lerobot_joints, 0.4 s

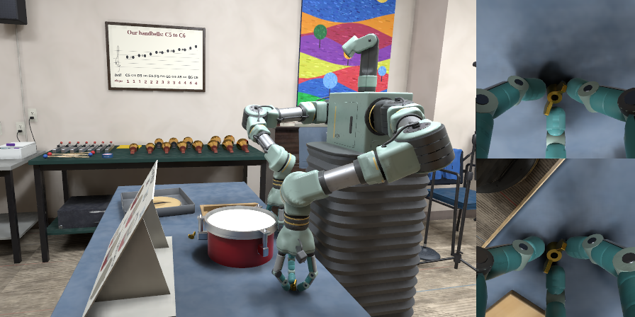R joints 88 -4 -119 99 -118 73 -110, 369 80 17, 0 0 -100, 96 27 0, 22, tips 0 -20 146, 16 9 146, -17 10 146. L joints 79 65 -105 96 -120 78 29, 448 421 16, 0 0 -100, 96 29 0, 22, tips 0 19 146, 16 -9 146, -16 -9 146. Torso joints 390. Base. Camera 740 1123 462, -20 -96 -18, -98 20 2
{"right_j1.pos": 88.1, "right_j2.pos": -4.0, "right_j3.pos": -118.6, "right_j4.pos": 99.4, "right_j5.pos": -117.8, "right_j6.pos": 73.5, "right_j7.pos": -110.1, "right_grip.pos": 16, "right_thumb_x.pos": 0.0, "right_thumb_y.pos": -19.6, "right_thumb_z.pos": 146.2, "right_index_x.pos": 15.9, "right_index_y.pos": 9.0, "right_index_z.pos": 146.2, "right_middle_x.pos": -16.6, "right_middle_y.pos": 9.7, "right_middle_z.pos": 146.1, "left_j1.pos": 79.4, "left_j2.pos": 64.7, "left_j3.pos": -105.2, "left_j4.pos": 96.3, "left_j5.pos": -120.0, "left_j6.pos": 77.9, "left_j7.pos": 28.6, "left_grip.pos": 15, "left_thumb_x.pos": 0.0, "left_thumb_y.pos": 19.5, "left_thumb_z.pos": 146.0, "left_index_x.pos": 15.9, "left_index_y.pos": -9.2, "left_index_z.pos": 146.0, "left_middle_x.pos": -16.3, "left_middle_y.pos": -9.1, "left_middle_z.pos": 145.9, "t1.pos": 389.6, "forward.pos": 0.0, "left.pos": 0.0, "turn_left.pos": 0.0}

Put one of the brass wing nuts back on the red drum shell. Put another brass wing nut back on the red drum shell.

{"right_j1.pos": 87.8, "right_j2.pos": -4.1, "right_j3.pos": -118.8, "right_j4.pos": 99.2, "right_j5.pos": -118.0, "right_j6.pos": 73.3, "right_j7.pos": -110.1, "right_grip.pos": 11, "right_thumb_x.pos": 0.0, "right_thumb_y.pos": -15.7, "right_thumb_z.pos": 146.9, "right_index_x.pos": 12.6, "right_index_y.pos": 7.2, "right_index_z.pos": 146.6, "right_middle_x.pos": -13.6, "right_middle_y.pos": 8.1, "right_middle_z.pos": 146.8, "left_j1.pos": 79.1, "left_j2.pos": 64.6, "left_j3.pos": -105.2, "left_j4.pos": 96.1, "left_j5.pos": -120.0, "left_j6.pos": 77.6, "left_j7.pos": 28.7, "left_grip.pos": 11, "left_thumb_x.pos": 0.0, "left_thumb_y.pos": 15.4, "left_thumb_z.pos": 146.7, "left_index_x.pos": 13.0, "left_index_y.pos": -7.5, "left_index_z.pos": 146.6, "left_middle_x.pos": -13.2, "left_middle_y.pos": -7.4, "left_middle_z.pos": 146.5, "t1.pos": 389.6, "forward.pos": 0.1, "left.pos": -0.1, "turn_left.pos": 0.0}
